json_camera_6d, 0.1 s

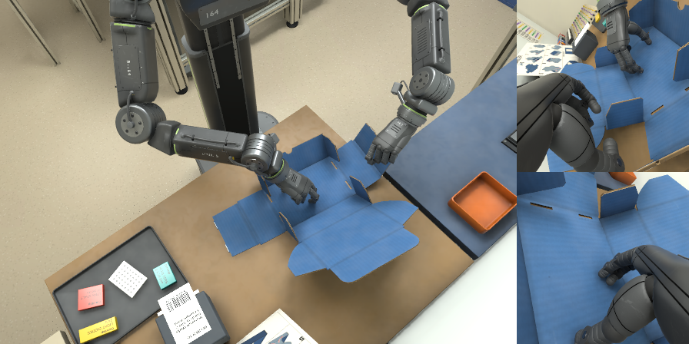R 106 58 1012, 7 48 87, 93 29 -23, 63, tips 12 0 104, 20 77 106, 6 75 105, -8 34 53, -18 33 47. L 296 -31 926, 6 65 76, 81 -47 34, 21, tips 14 -16 90, 14 -63 92, 5 -36 62, -9 -34 56, -18 -32 49. Base. Camera 938, -6 -47 -88
{"right": {"position": [0.106, 0.058, 1.012], "rotation": [0.365, -0.828, 0.426, 0.929, 0.291, -0.230], "gripper": 0.063, "thumb": [0.012, 0.000, 0.104], "index": [0.020, 0.077, 0.106], "middle": [0.006, 0.075, 0.105], "ring": [-0.008, 0.034, 0.053], "little": [-0.018, 0.033, 0.047]}, "left": {"position": [0.296, -0.031, 0.926], "rotation": [-0.580, -0.593, 0.558, 0.813, -0.471, 0.343], "gripper": 0.021, "thumb": [0.014, -0.016, 0.090], "index": [0.014, -0.063, 0.092], "middle": [0.005, -0.036, 0.062], "ring": [-0.009, -0.034, 0.056], "little": [-0.018, -0.032, 0.049]}, "base": [0.000, 0.000, 0.000]}

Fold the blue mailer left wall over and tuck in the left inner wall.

{"right": {"position": [0.104, 0.064, 1.024], "rotation": [0.366, -0.828, 0.425, 0.929, 0.295, -0.224], "gripper": 0.066, "thumb": [0.013, 0.000, 0.105], "index": [0.020, 0.079, 0.105], "middle": [0.006, 0.078, 0.105], "ring": [-0.008, 0.034, 0.054], "little": [-0.018, 0.033, 0.047]}, "left": {"position": [0.260, 0.002, 0.907], "rotation": [-0.545, -0.494, 0.677, 0.812, -0.513, 0.279], "gripper": 0.021, "thumb": [0.014, -0.016, 0.090], "index": [0.014, -0.063, 0.092], "middle": [0.005, -0.037, 0.062], "ring": [-0.009, -0.034, 0.055], "little": [-0.018, -0.032, 0.049]}, "base": [0.000, 0.000, 0.000]}
